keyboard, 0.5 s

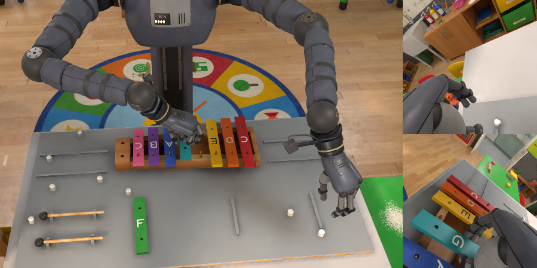R -39 1012 984, 2 100 3, 99 -2 10, 25, tips 15 28 124, 24 68 125, 7 67 125, -10 42 56, -22 41 51. L 321 964 728, 0 100 0, -51 -1 86, 36, tips 15 -21 125, 24 -72 126, 7 -72 126, -10 -40 66, -22 -40 59. Camera 1104, 1 71 71, 100 -1 0

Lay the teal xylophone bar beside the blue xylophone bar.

R> f22 x15 thumb -1 -1 1 ring 0 1 0 L> x1
